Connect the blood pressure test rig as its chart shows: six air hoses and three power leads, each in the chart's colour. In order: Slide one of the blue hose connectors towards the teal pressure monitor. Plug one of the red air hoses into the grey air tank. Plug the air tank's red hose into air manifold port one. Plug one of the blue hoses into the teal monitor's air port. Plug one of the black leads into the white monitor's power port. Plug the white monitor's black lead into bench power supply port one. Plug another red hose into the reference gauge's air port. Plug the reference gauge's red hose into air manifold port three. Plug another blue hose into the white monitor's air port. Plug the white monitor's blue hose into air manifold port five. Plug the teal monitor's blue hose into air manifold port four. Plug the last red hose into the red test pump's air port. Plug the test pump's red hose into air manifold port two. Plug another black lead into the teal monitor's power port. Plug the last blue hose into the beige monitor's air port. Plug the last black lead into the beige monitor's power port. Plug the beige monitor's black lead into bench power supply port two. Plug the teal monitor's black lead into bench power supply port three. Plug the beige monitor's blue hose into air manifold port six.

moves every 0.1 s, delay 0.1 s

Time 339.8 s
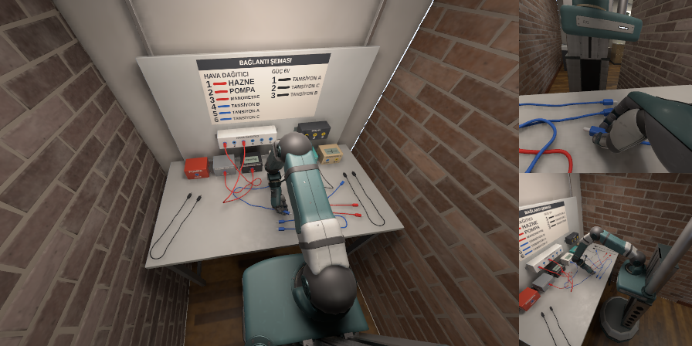C550 R532705354551582474455500411002t517535624i516559625m507544564e524591345 E493550

Rt501515495i502486495m500501498
Rt500508498i501492498
Rt500509497i501491497
Rt500508497i501492497
Rt500511497i501490497
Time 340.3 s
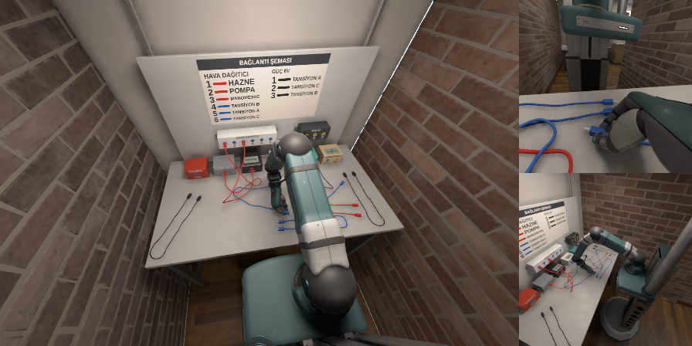C550 R532705354551582474455500411002t517535624i516559625m507545562e524591345 E493550

Rt500509497i501492497
R500496501t500510497i501490497
R500489501t500513496i502487496
R500480502501502498500t501511497i502489497
R501472504502504496500
